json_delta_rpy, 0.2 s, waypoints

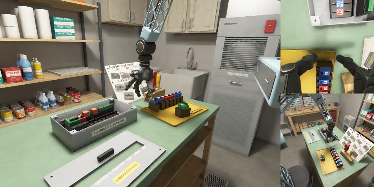R 685 -159 124, 4 -1 -100, 94 -33 5, 51, tips 0 -38 176, 30 125 157, 0 35 178, -30 122 159. Camera 252 626 424, 47 -82 -31, -86 -50 1

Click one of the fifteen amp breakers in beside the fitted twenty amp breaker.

{"arm": {"position": {"x": -22.3, "y": -53.7, "z": -0.1}, "rotation": {"roll": 0.1, "pitch": 0.5, "yaw": -1.0}, "grip": 0.34, "thumb": {"thumb_x": 0.0, "thumb_y": -0.3, "thumb_z": 0.0}, "index": {"index_x": 0.0, "index_y": -0.6, "index_z": 0.7}, "middle": {"middle_x": 0.0, "middle_y": 0.0, "middle_z": 0.1}, "ring": {"ring_x": 0.0, "ring_y": 3.5, "ring_z": -3.5}}}
